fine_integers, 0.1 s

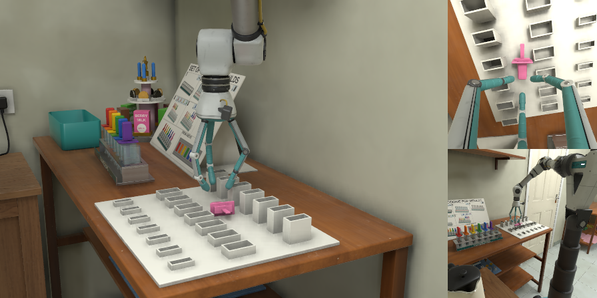R 251 -573 64, 0 0 -100, 16 99 0, 42, tips 0 -27 199, 24 14 199, -24 14 200. Base. Camera -843 -681 419, 97 8 -25, 8 -100 0
25067,-57266,6404,-2475,-31310,-25,4171,0,-2723,19947,2378,1357,19918,-2354,1352,19964,0,0,0

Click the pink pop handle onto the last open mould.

25209,-57176,6169,-2447,-31313,-24,4143,0,-2728,19944,2385,1354,19912,-2364,1352,19959,6,7,3
